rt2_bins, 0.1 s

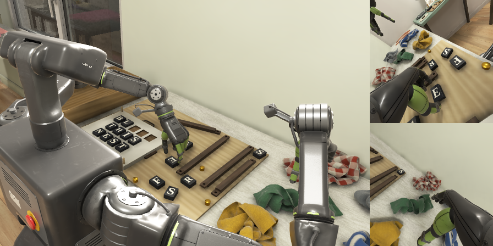R 481 -388 219, 0 0 -100, 100 0 0, 96, tips 15 -12 123, 21 106 124, 4 106 125, -13 107 122, -28 104 102. L 446 37 47, 0 1 -100, 10 99 1, 35, tips 15 -12 124, 15 -81 125, 6 -43 74, -9 -40 66, -21 -39 59. Base. Camera -211 -552 724, 66 54 -52, 66 -75 5

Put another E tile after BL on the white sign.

0 128 128 128 128 128 128 0 128 128 128 128 128 128 128 128 128 128 128 128 128 128 128 128 128 123 128 128 128 176 128 123 128 128 133 128 128 128 128 128 128 128 128 128 128 128 128 128
